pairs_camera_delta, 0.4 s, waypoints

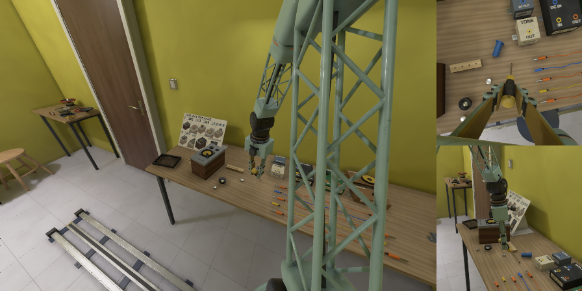R 218 158 847, 8 80 59, 71 38 -60, 31. Base. Head -24 32. Camera 722, 0 -84 -54

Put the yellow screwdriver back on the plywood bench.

position x=-36 y=+69 z=+0 rotation rx=-3.8 ry=-2.4 rz=+3.6 grip=-3 | base forward=+0 left=+0 turn_left=+0.0
